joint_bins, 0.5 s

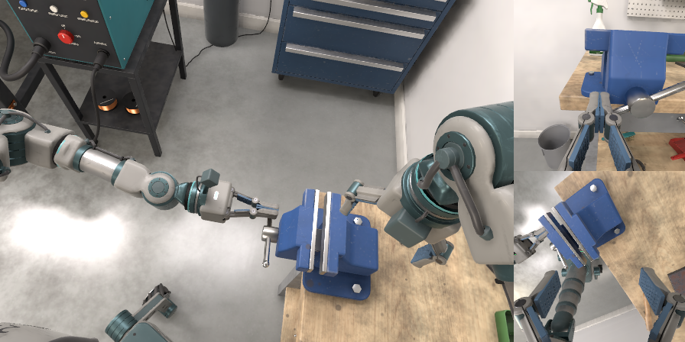R joints 131 42 -100 93 -62 103 -128, 476 -214 1154, 0 0 -100, 0 -100 0, 96. L joints 58 41 -81 116 136 12 103, 486 -55 941, 48 -88 1, -88 -48 1, 0. Torso joints 304. Camera 241 -140 1592, 40 22 -89, 61 -79 8

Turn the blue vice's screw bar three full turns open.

129 129 128 130 128 128 129 255 123 113 96 161 140 181 92 0 128
